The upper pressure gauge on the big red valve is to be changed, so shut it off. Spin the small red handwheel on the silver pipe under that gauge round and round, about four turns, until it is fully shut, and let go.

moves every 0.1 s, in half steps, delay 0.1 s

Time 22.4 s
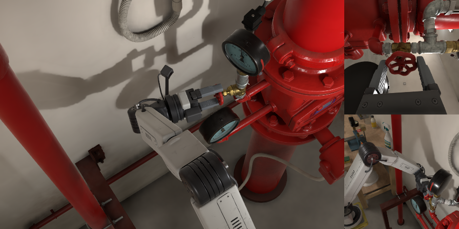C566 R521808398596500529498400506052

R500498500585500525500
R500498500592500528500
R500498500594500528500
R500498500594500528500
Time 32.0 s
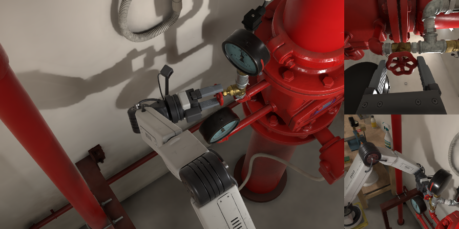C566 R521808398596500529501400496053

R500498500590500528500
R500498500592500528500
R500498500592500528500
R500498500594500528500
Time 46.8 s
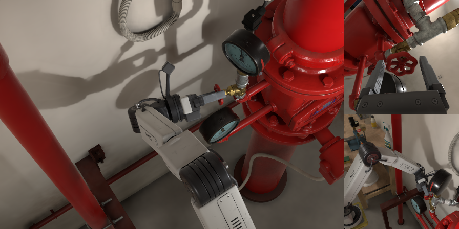C566 R521808398596500529506402482061

R500500500445500483500
R500500500478498493483
hold
R500500500508500502500
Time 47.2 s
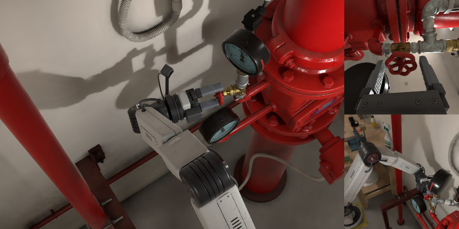C566 R521808398595500530498400506051

R500498500541500513500
R500498500575500525500
R500498500592500530500
R500498500596500530500
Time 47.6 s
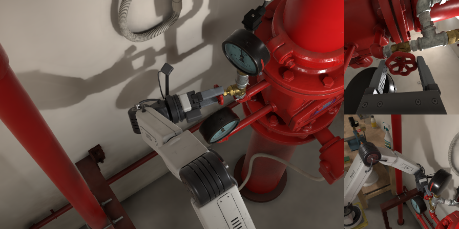C566 R521808398595500530509405470052

R500498500596500530500
R500498500596500530500
R500498500596500530500
R500498500596500530500
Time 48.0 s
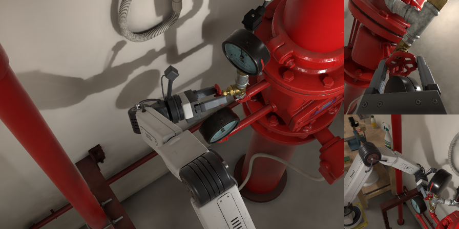C566 R521808398596499529525450417052

R500498500596500530500
R500498500596498530500
R500498500575498523500
R500498500539498512500
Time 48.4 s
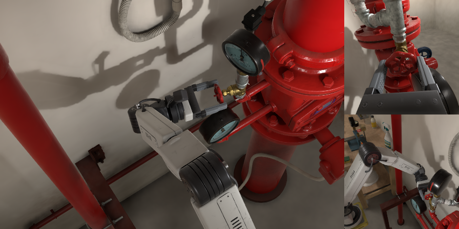C566 R521808398596500529528524407052

R500498500512498505510
R500498500502498500509
R500502500476500493500
R500502500441500482500
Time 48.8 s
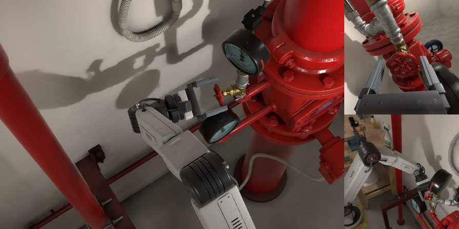C566 R521808398596500530528528408061

R500502500415500475500
R500500500406500472500
R500500500404500470500
R500500500406498470500
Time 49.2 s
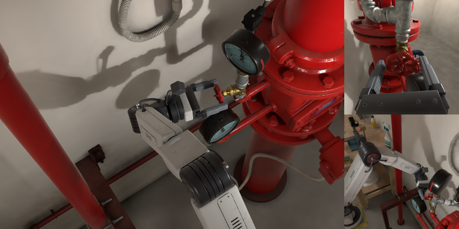C566 R521808398596500529527465410061

R500502500406498472500
R500500500406500472500
R500500500406500470500
R500500500406500470500
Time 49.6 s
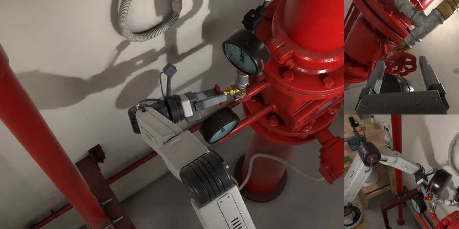C566 R521808398596500530514412455061

R500500500410500472500
R500500500441500482500
R500500500476500493500
hold
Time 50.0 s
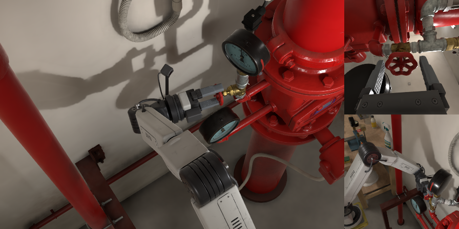C566 R521808398595500530498400506061

hold
R500500500502500502483
R500500500510500505500
R500500500541500513500
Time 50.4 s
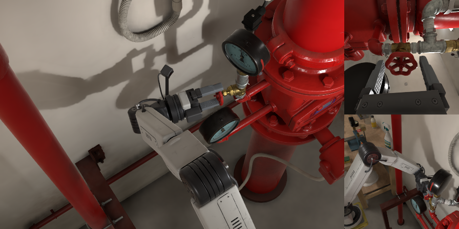C566 R521808398596501530499400505052

R500498500575500523500
R500498500592500528500
R500498500594500528500
R500498500594500528500
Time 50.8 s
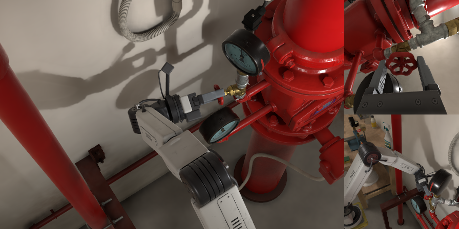C566 R521808398595500530515412454052

R500498500596500530500
R500498500596500530500
R500498500596500530500
R500498500594500530500
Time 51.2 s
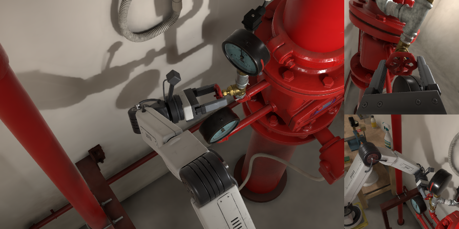C566 R521808398595500530528467410052

R500498500594500530500
R500498500577500523500
R500498500541500513500
R500498500512500505510
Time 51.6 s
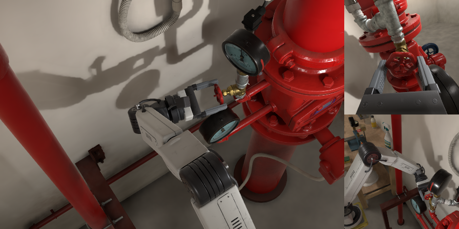C566 R521808398595500530529527408052

R500498500500500500509
R500500500478500493500
R500502500441500482500
R500502500415500475500
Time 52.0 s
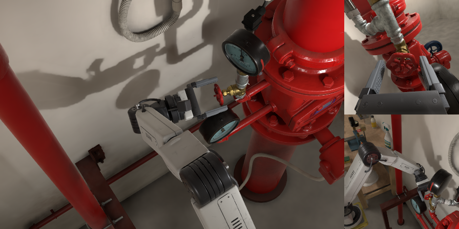C566 R521808398595500530529518406061

R500500500406500472500
R500500500406500470500
R500500500406500470500
R500502500406500470500
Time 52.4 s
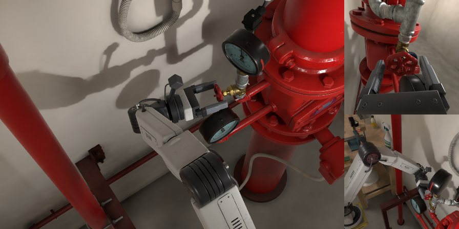C566 R521808398595500530525449418061

R500500500406500472500
R500500500406500472500
R500500500406500472500
R500500500412500472500
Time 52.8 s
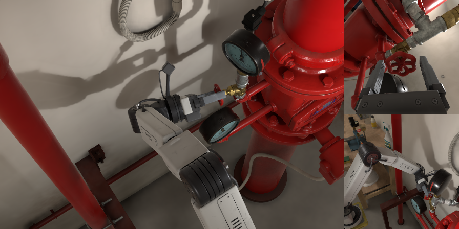C566 R521808398596500530509405471061

R500500500443500482500
R500500500476500493483
hold
R500498500508500502500
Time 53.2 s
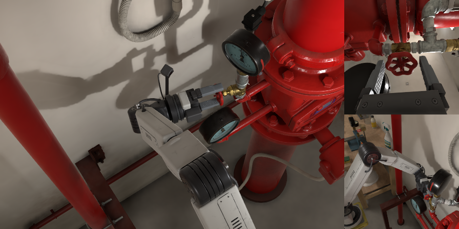C566 R521808398596500529498400506052

R500498500541500513500
R500498500575500523500
R500498500592500528500
R500498500594500528500
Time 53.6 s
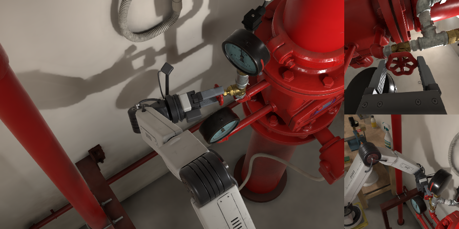C566 R521808398596500529509405470053

R500498500594500528500
R500500500594500530500
R500500500594500530500
R500500500594500530500
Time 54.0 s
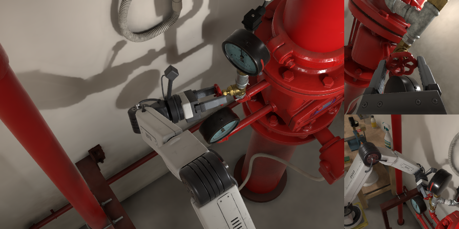C566 R521808398596500529525450417053

R500500500594500530500
R500500500594500530500
R500500500575500523500
R500500500539500512500
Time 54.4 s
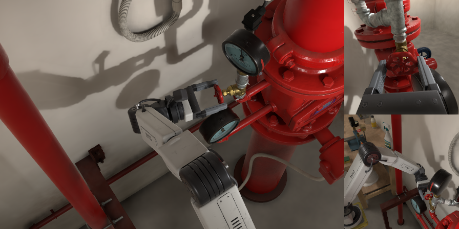C566 R521808398596500529529523407053

R500500500512500505510
R500500500500500500508
R500500500478500495500
R500500500443500482500
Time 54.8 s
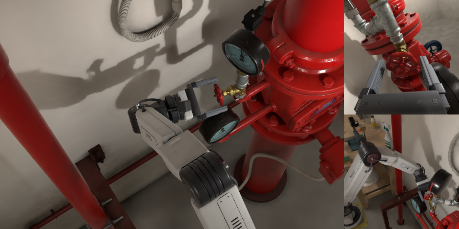C566 R521808398596500529528526408061

R500500500417500475500
R500500500410500472500
R500500500410500472500
R500500500410500472500
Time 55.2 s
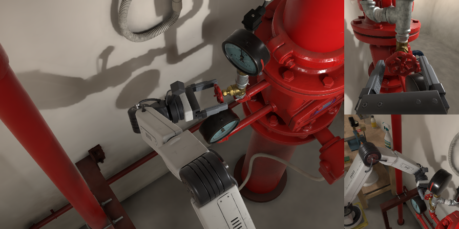C566 R521808398596500529527466410061

R500500500408500472500
R500500500408500472500
R500500500408500472500
R500500500408500472500
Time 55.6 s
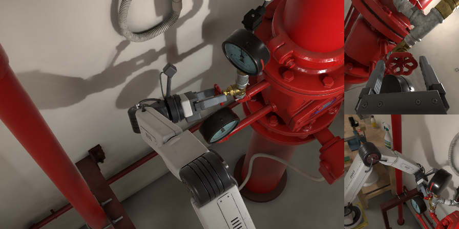C566 R521808398596500529514413453061

R500500500427500477500
R500500500463500490500
hold
hold
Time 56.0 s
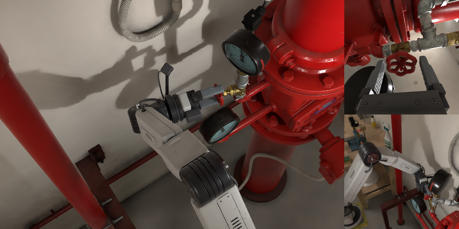C566 R521808398596500529502400493061

R500500500502500500483
R500500500510500503500
R500500500541500513500
R500498500575500523500
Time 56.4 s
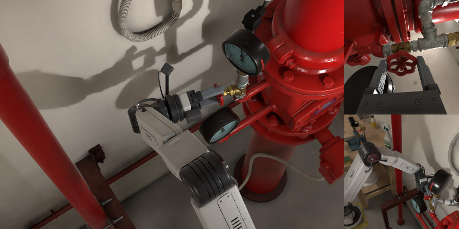C566 R521808398596500529504401487052

R500498500592500528500
R500498500594500528500
R500498500594500528490
R500498500596500530500
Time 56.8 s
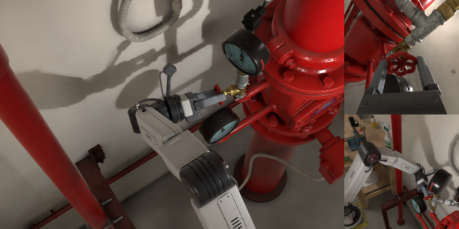C566 R521808398596500529521432430052

R500498500596500530500
R500498500590500528500
R500498500565500520500
R500498500537500510500
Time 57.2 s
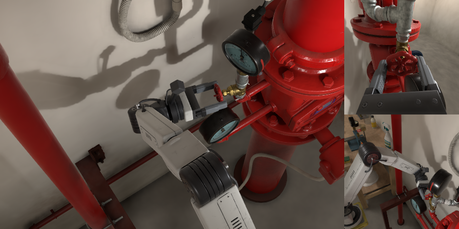C566 R521808398596500529529494405052

R500498500524500507500
R500498500520500505500
R500498500520500505500
R500498500520500505500
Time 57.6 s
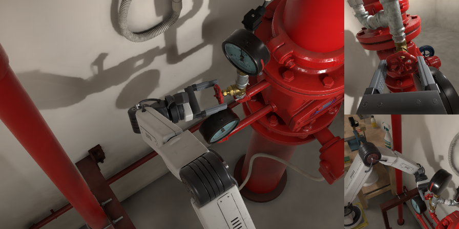C566 R521808398596500529529512405052

R500498500518500505500
R500500500
hold
hold
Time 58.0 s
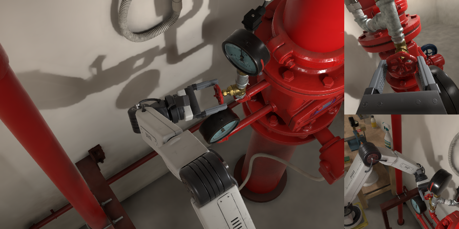C566 R521808398596500529529517406052

R500500500508500502510
R500500500508500502509
hold
hold
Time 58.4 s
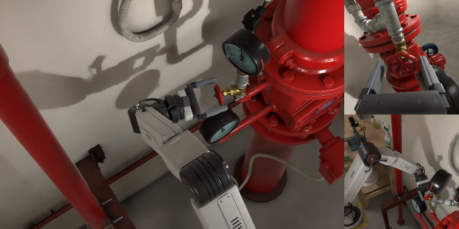C566 R521808398596500529529519406061

R490500497
R474500492
R455496487
R433490480
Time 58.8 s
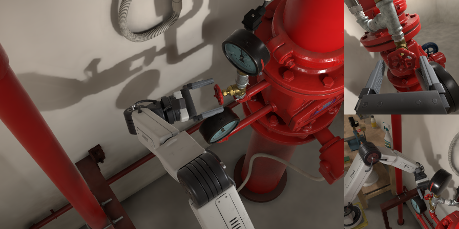C566 R516807396596500529529520406061

R421478477500500500507
R421466477
R437462480
R457464485
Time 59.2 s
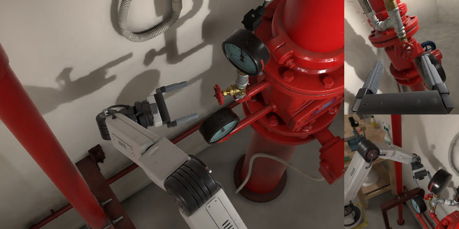C566 R500801392596500529529520406068

R476474493
hold
R498498500
hold
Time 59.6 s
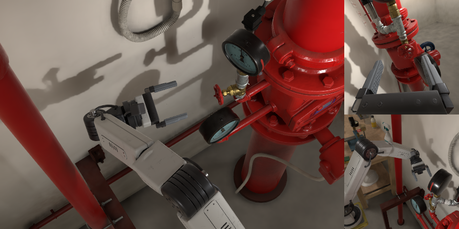C566 R497798391596500529529520406068

hold
hold
hold
hold
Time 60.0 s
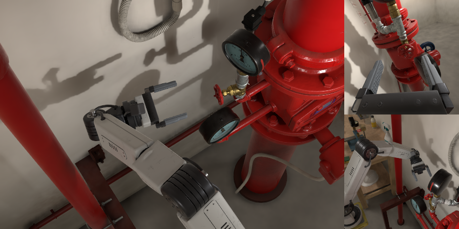C566 R497798391596500529529520406068

hold
hold
hold
hold
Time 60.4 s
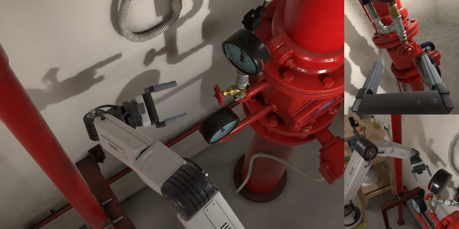C566 R497798391596500529529520406068

done
